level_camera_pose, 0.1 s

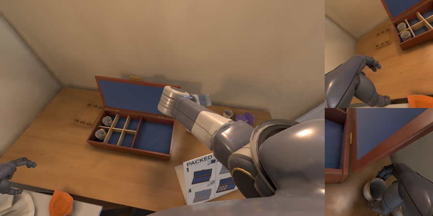R 129 727 502, 0 100 -1, -74 0 68, 49, tips 15 12 124, 24 77 125, 6 76 125, -10 40 60, -21 40 54. L -528 551 76, 0 100 0, 13 0 -99, 72, tips 15 -3 124, 24 -90 126, 7 -91 125, -10 -40 66, -21 -39 59. Base. Head -19 53. Camera 1553, 0 80 60, 100 0 0
R532682375500600499426500568049t500500500i500500500m500500500r500500500l500500500 L368638269500600500513500401072t500500500i500500500m500500500r500500500l500500500 B500500500 E500500

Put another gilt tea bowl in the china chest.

R532680375500600499426500568035t501514498i499492499m500493498r499501498l500501499 Li500501500
